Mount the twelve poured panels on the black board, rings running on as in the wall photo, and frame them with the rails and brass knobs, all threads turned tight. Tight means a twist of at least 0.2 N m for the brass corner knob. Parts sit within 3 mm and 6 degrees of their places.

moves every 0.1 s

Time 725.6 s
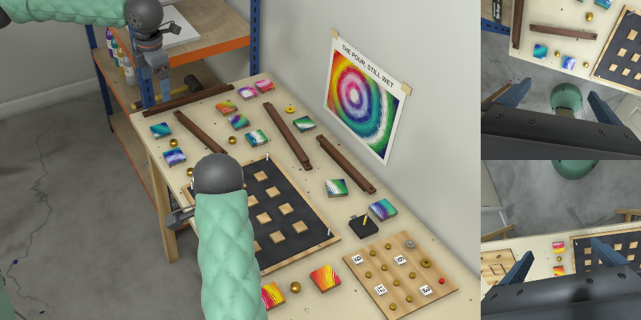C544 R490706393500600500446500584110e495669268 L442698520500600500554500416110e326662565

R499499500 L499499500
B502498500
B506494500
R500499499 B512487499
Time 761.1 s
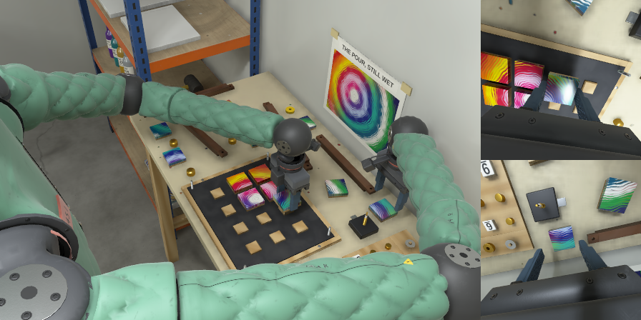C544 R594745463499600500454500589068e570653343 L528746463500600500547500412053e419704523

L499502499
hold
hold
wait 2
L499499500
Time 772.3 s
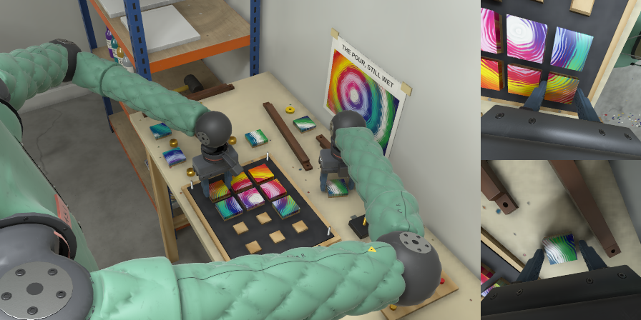C544 R565757483500600500600500508068e561669360 L482752477500600500411500454053e374688540

R500499498500500500460
R500498499
R499498499500500500490
R499498499500500500490
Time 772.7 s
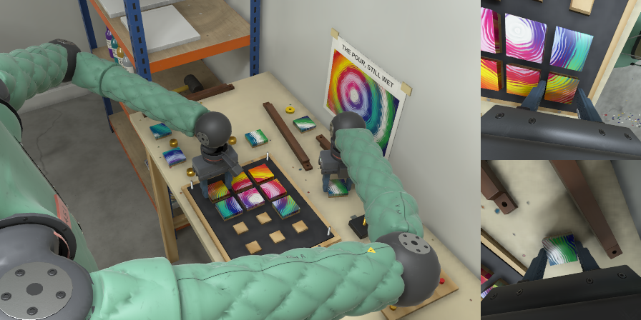C544 R565757483500600500600500508053e561669360 L482752477500600500411500454058e374688540

R500496499500500500490 L500497498
R500487499 L500486498
R499476498500501500500 L499474500
R495464492500506500500 L495463504
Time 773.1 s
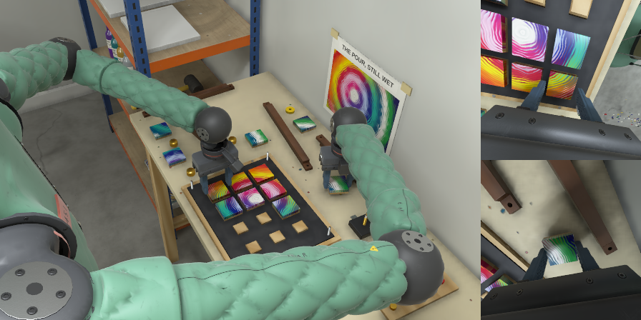C544 R565752483500600500600500508053e562667359 L482747477500600500411500453058e374687541

R489458485500513500500 L491460511
R479458473500524500500 L483467523
R470465462500534500500 L475479533500500500510e467470508
R465477456500540500500 L471490541
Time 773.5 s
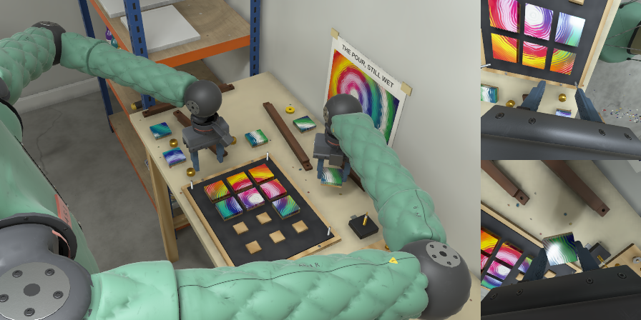C544 R556736473501600500597499474053e567661347 L475733487500600500411500454058e364675545

R463489453500543501500 L468496545
R463503453500543501500 L466499548
R466511455499541501500 L465499551
R474518466499531501500 L465499550
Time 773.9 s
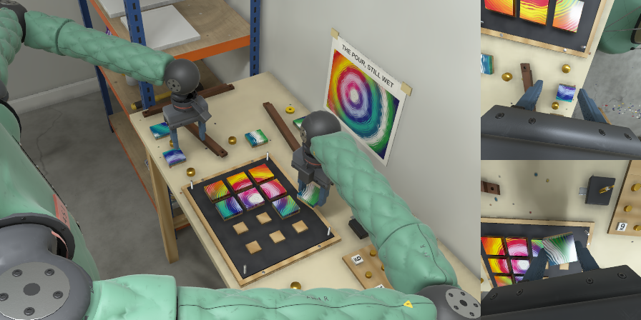C544 R541735454501600500563500423053e569666331 L461733508500600499411500454068e341661545

R483524478500521501500 L465499551
R491522489500511500500 L465499551
R497518496 L465499550
R499513498 L466501548501500500500
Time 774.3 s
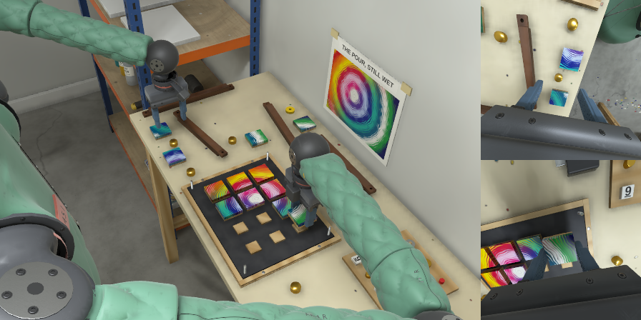C544 R537744448500600500546500411053e568672326 L446733530500600499411500454068e324646542

R500508498 L470504541
R500503499 L478511530
R500500499 L486519518
L494520507
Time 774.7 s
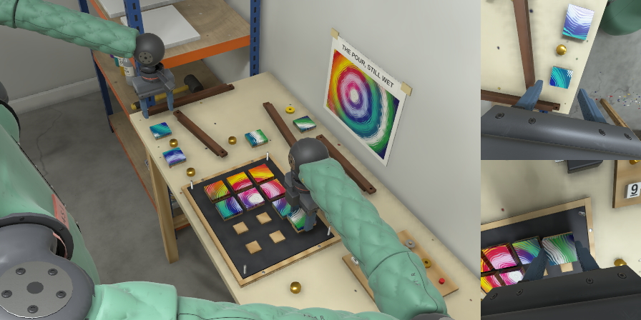C544 R536747448500600500547500412053e567674326 L436739544500600500411500454068e317639540

L498516502
L500511499
L499508498
L499503498
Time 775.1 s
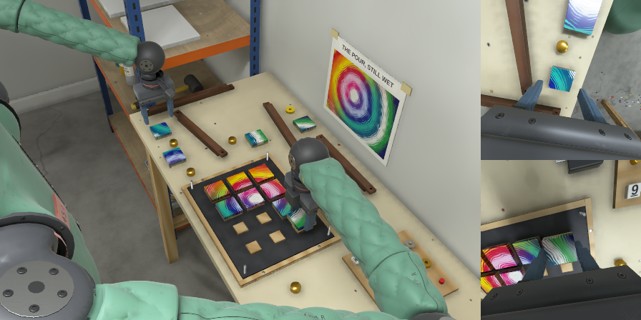C544 R537747448500600500547500412053e567674326 L435745545500600500411500454068e318642540

hold
L500498499
hold
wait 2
R499504498 L500508498
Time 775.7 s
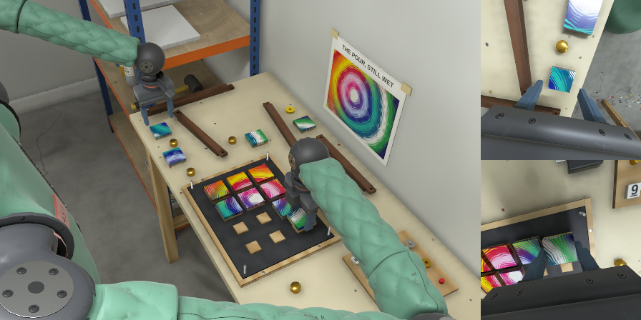C544 R537747448500600500547500412053e567674326 L436745545500600500411500454068e318642540

R499510498e498504506 L500517498
R499512499 L500520498
R499510499 L500519499
R499507498 L500515499
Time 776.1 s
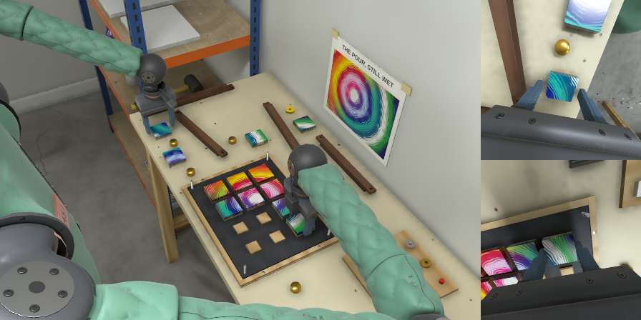C544 R536752448500600500547500412053e567675327 L436755545500600500411500454068e320646540

R500504498500500500510 L500508499500500500460
R500502498500500500504 L500503498500500500460
L499500498500500500460
L499498499501500500460
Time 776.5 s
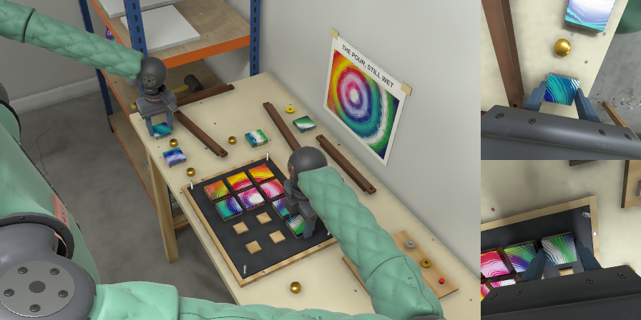C544 R536753447500600500547500412057e566676326 L436757545500600500411500454053e321647541

L500498499501500500490
L500498499500500500490
R499496499 L500496499500500500490
R499486499 L499487499
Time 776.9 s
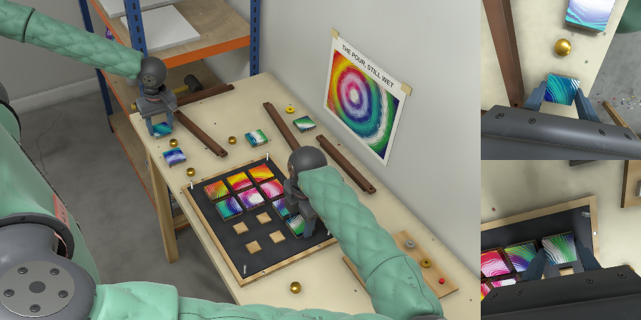C544 R536752448500600500547500412057e566676326 L436756545500600500411500454053e321647541

R500474498 L500476497
R503464492 L504464492
R507459483 L509457485
R515465469 L517458471
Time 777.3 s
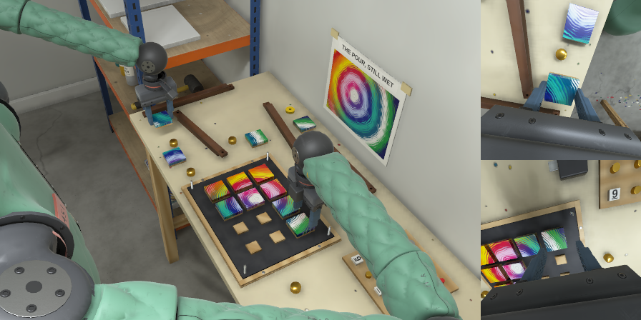C544 R539737443501600500547500412057e569669322 L439741541500600501411500454053e319643540

R521476456e506482460 L525465459e519511507
R526487446 L531477449
R528495441 L535488445
R529500439 L535497443
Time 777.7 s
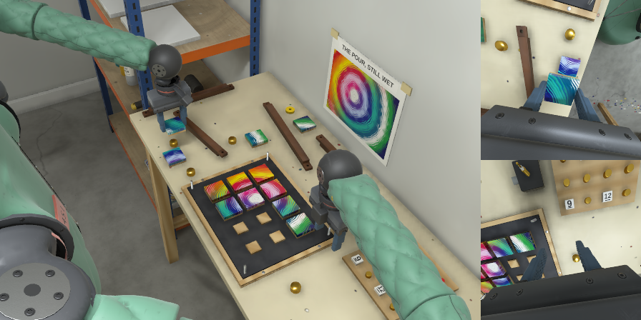C544 R550733420500600500547500412057e570663299 L452733519500600501411500454053e329650543

R529499439 L535499443
R528498440e490487444 L534499444
R527498441e488486447 L533499444
R527498444e486489451 L534499444
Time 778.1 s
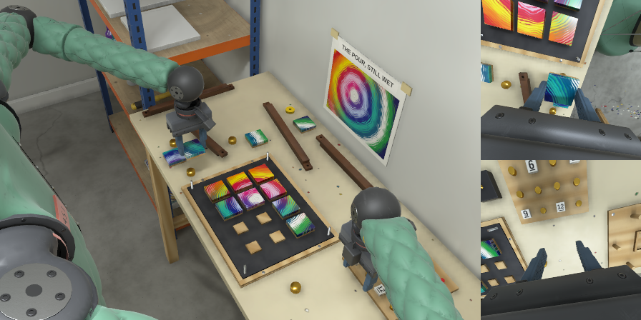C544 R562733395500600500547500412057e565657272 L467733495500600500411500453053e349667546

R523500451e486492459 L535499444
R517499464e490493473 L536499443
R510499478 L535499444
R504499490 L534499445e566531487
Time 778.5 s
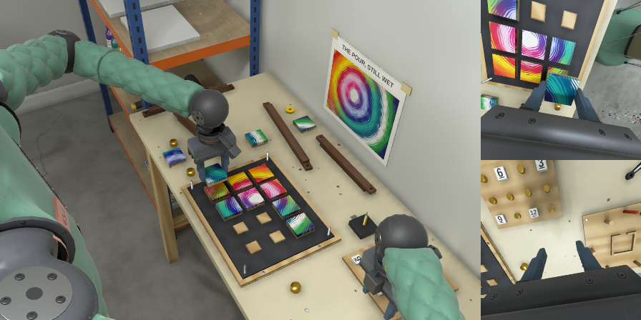C544 R569733381500600500547500412057e560654258 L483733471500600501411500454053e376683543

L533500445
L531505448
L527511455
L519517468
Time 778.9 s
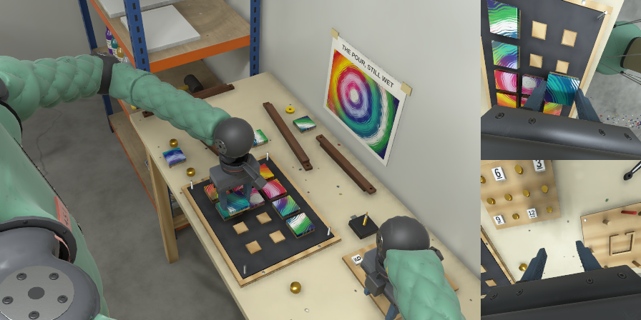C544 R570733381500600500547500412057e560654257 L496736450499600501411500454053e401694535

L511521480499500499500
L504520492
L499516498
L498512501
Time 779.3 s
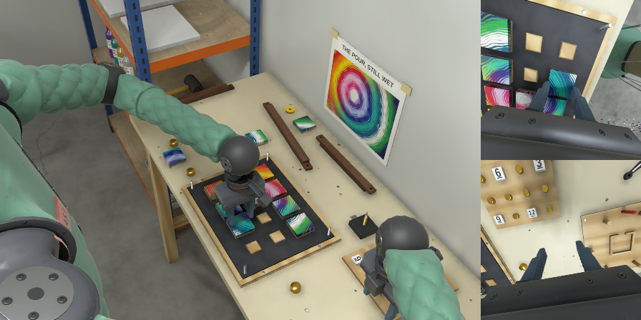C544 R569733381500600500547500412057e560654257 L498745447500600500411500454043e405700531

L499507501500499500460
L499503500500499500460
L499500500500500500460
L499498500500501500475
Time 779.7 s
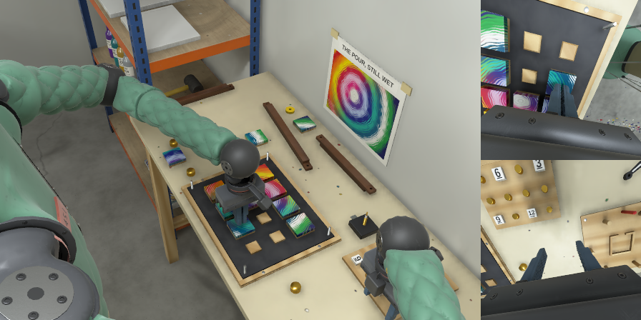C544 R569733381500600500547500412057e560654257 L498746447500600500412500453000e404701530

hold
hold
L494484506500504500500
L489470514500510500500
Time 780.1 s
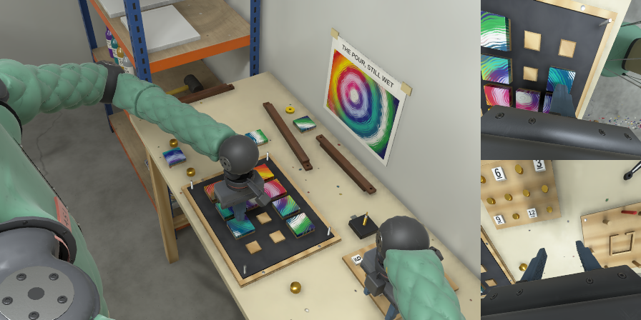C544 R569733381500600500547500412057e560654257 L497742448500600500410500457000e404699531

L481467526500517500500
L473474537500523500540
L466484547500528500540
L463494550500531500540
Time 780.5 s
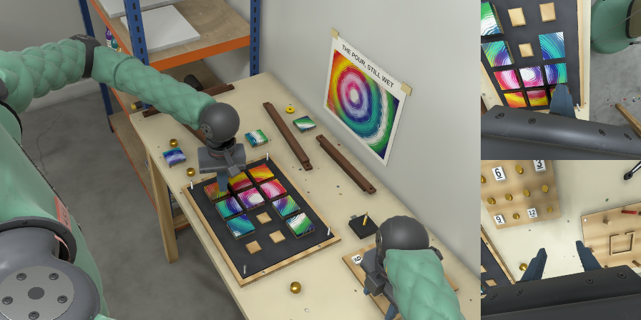C544 R569733381500600500547500412057e560654257 L485733465500600500400500493007e389685541

L462499551500533500540
L462500552500535500540
L463499551500536500528
L463499552500536500500
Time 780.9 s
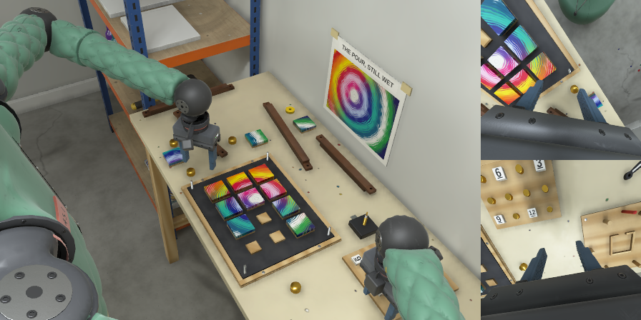C544 R569733381500600500547500412057e560654257 L469733488500600500410500543068e361669547

L463499551500534500500
L462499552500533500500
L466502546500529500500
L470506541501526501500
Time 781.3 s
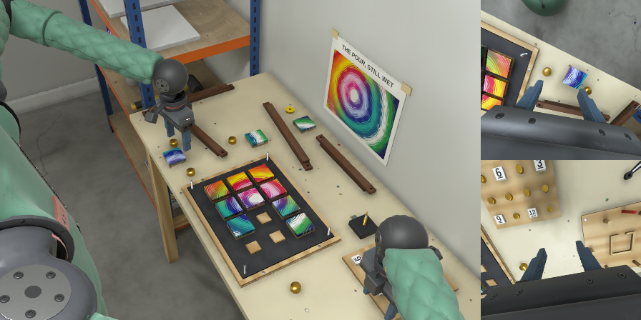C544 R569733381500600500547500412057e560654257 L454734509500600500439500579068e338653546

L479514528501519500500
L487520518500513500500
L494520508500507500500
L499516501
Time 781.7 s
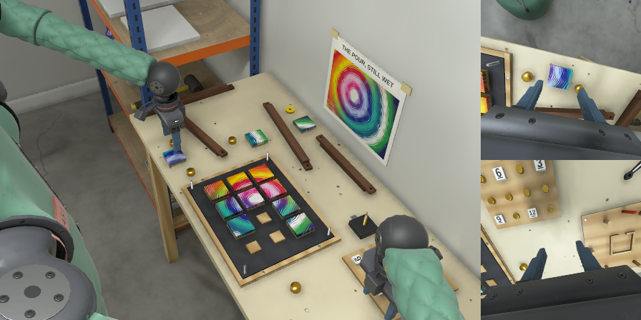C544 R569733381500600500547500412057e560654257 L449743516500600500453500588068e331650544

L500511498
L499506498
hold
hold
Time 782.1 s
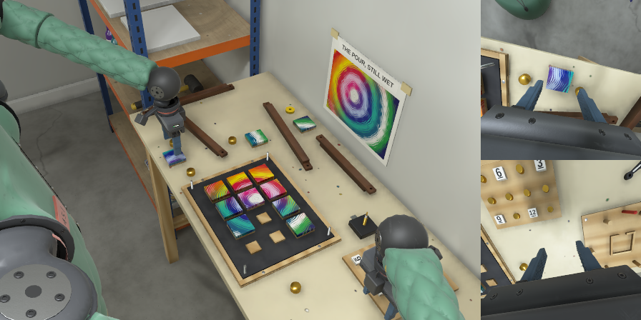C544 R569733381500600500547500412057e560654257 L449745516500600500453500588068e331652544

L500499499
L500499499
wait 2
L500508496
L500517495
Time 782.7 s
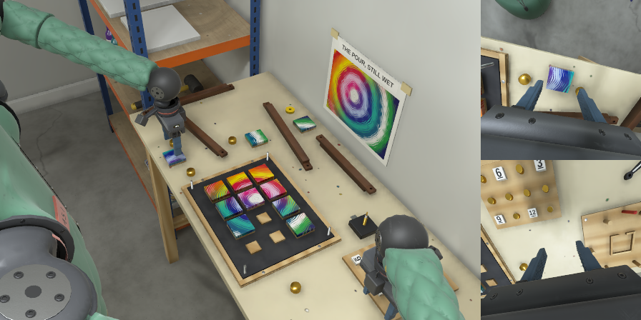C544 R569733381500600500547500412057e560654257 L449747516500600500453500588068e332653544

L500521496e513510502
L500519498
L501514499
L499510499500500500460
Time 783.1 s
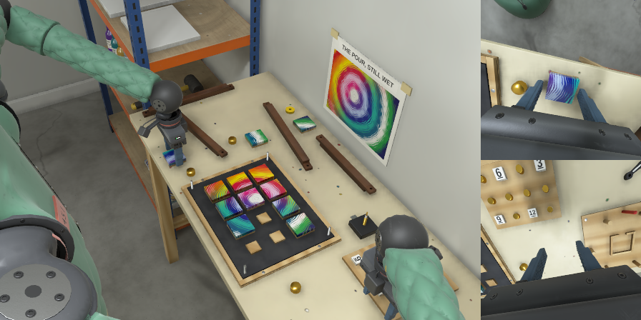C544 R569733381500600500547500412057e560654257 L449756515500600500453500588068e335656545

L499504499500500500460
L499500499501500500460
L500498499501500500490
L500496499500500500490
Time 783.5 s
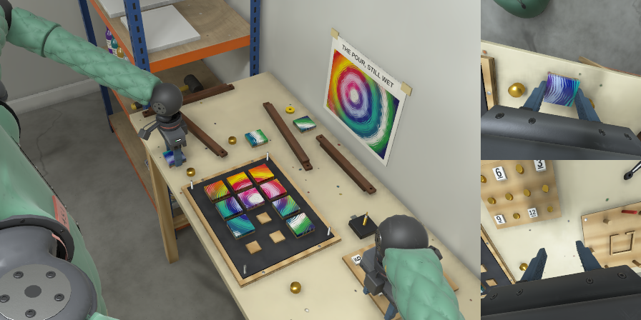C544 R569733381500600500547500412057e560654257 L449757515500600500453500588053e335656545

L500487499500500500490
L500476499500499500500
L504465495500492500500
L510457489500483500500
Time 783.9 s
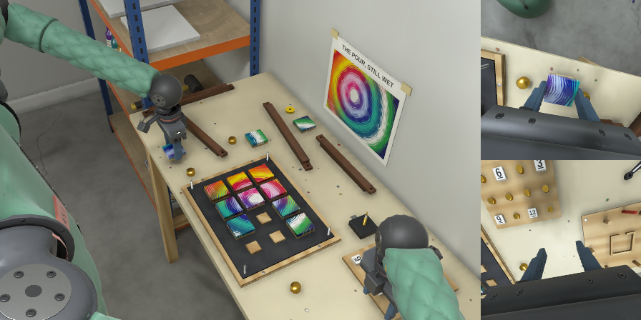C544 R569733381500600500547500412057e560654257 L450748514500600500449500586053e334653545

L518459481500470500500
L525466475500459500500
L530478471500455501500
L533489468500454500500
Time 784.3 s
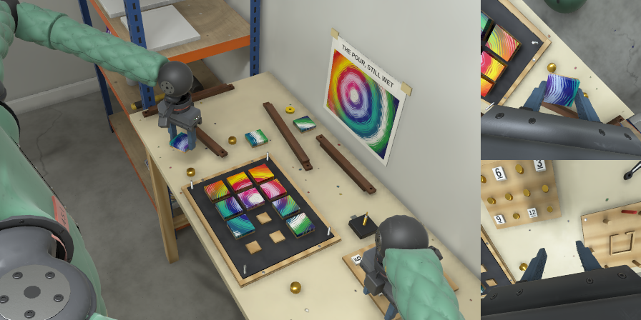C544 R569733381500600500547500412057e560654257 L460734505500600500412500547053e343657547

L535495466500453500500e548529504
L533497467500454500500e550528501
L533498467500454500500
L535499465500453500500
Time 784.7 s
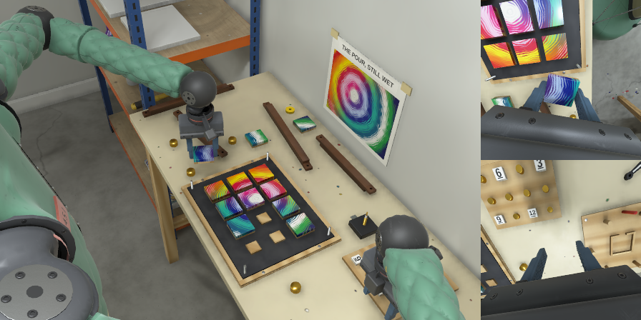C544 R569733381500600500547500412057e560654257 L475733491499600500402499480053e362669547

L536499464500452500500
L537499464500451499500
L537499464500451499500
L536499465500452500500
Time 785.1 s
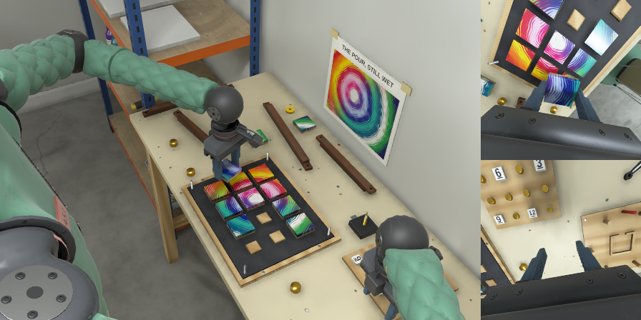C544 R569733381500600500547500412057e560654257 L492733476500600500440500420053e384684542

L535499466500451500500e552531478
L534500467500450500500
L533506468500448500500
L528513471500451499500
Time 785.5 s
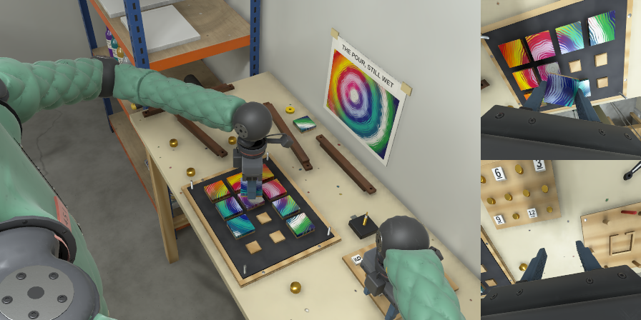C544 R569733381500600500547500412057e560654257 L507735462499600499510499401053e404698532

L520519479501464499500
L511521489500479499500
L504520496500490499500
L499515500500497500500
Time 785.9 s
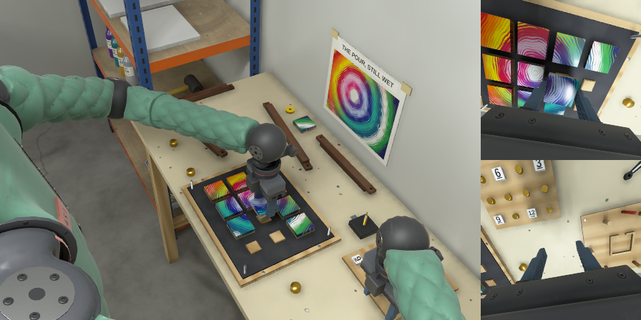C544 R569733381500600500547500412057e560654257 L513744455500600500546500411053e409708524

L498510500
L499505500
hold
L499500500
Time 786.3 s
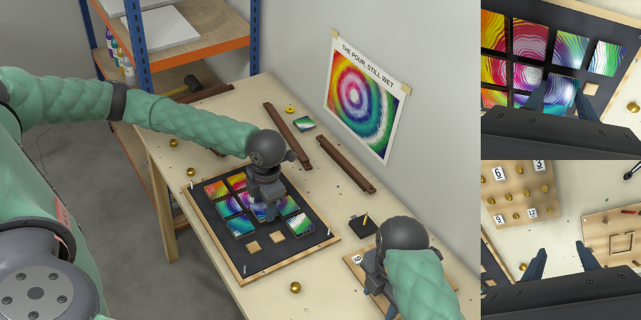C544 R569733381500600500547500412057e560654257 L513747455500600500546500411053e408709523

hold
hold
hold
hold
L498499502
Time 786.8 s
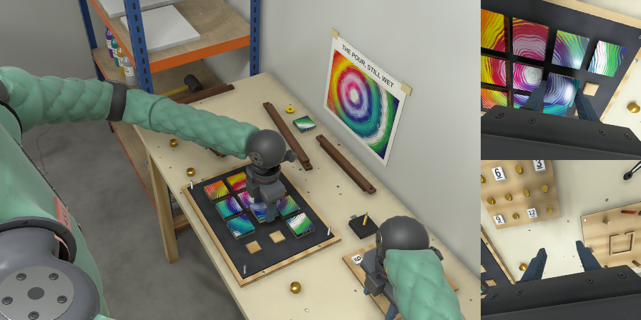C544 R569733381500600500547500412057e560654257 L513747455500600500546500411053e408709523

hold
hold
hold
L498505500500499500500
L498511500
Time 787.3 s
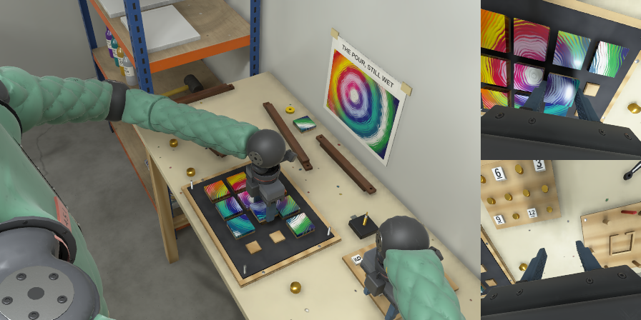C544 R569733381500600500547500412057e560654257 L513748456500600500547500412053e408710523

L498513500500499500500
L499510500
L499507500
L499505500500500499510
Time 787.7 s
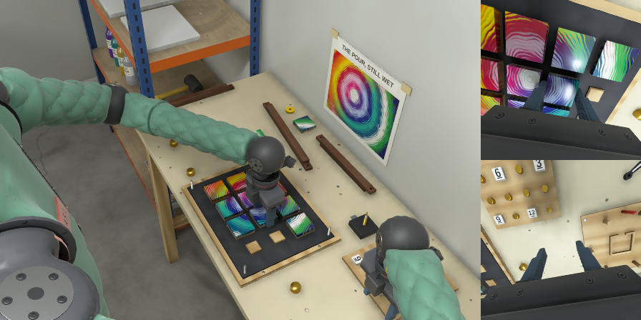C544 R569733381500600500547500412057e560654257 L513753455500600499548499412053e407711522

L498504501500500500504
hold
hold
hold
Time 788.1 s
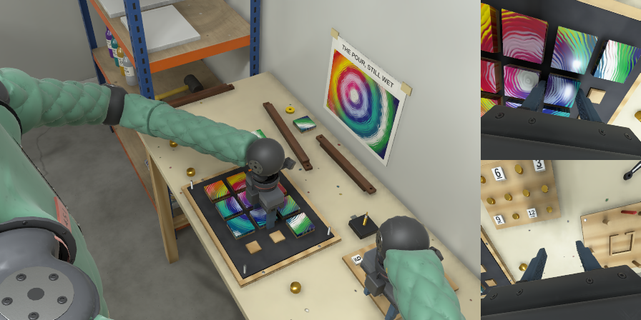C544 R569733381500600500547500412057e560654257 L513754456500600499548499412057e406712522

hold
L499497500
L499487500
L499474501e509490505
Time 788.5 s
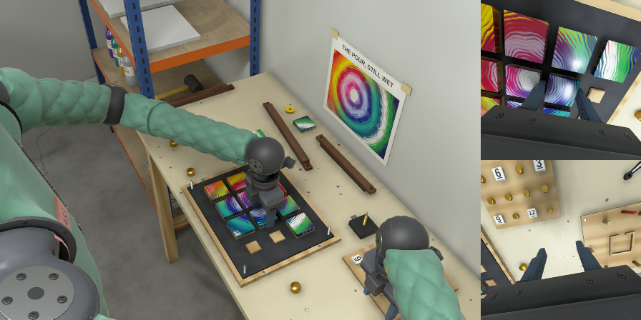C544 R569733381500600500547500412057e560654257 L513752456500600500548500412057e407711522

L498464507
L498459515
L498464529500501500500
L497474542500502500511
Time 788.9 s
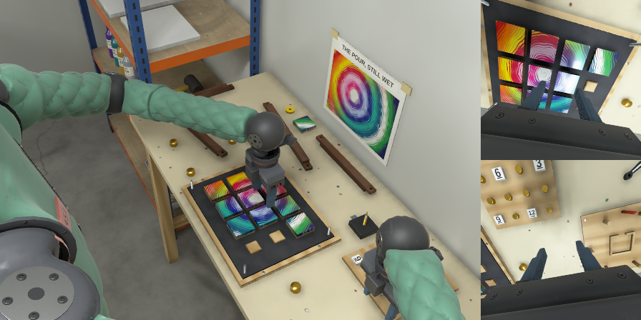C544 R569733381500600500547500412057e560654257 L513737462500600500547500412057e407704527

L497485554
L496495559
L496499562500501500500
L497500562
